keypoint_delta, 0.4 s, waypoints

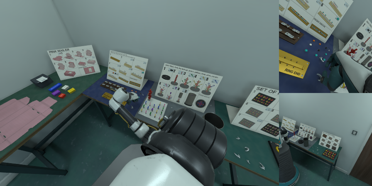R -61 616 465, 0 100 1, 58 0 81, 4, tips 17 33 106, 18 61 108, 6 43 74, -10 40 66, -21 39 60. Base. Head -48 47. Camera 664, 0 74 68, 100 0 0

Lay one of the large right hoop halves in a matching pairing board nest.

R502522490493501500506501500t500500500i500500500m500500500r500500500l500500500 B500500500
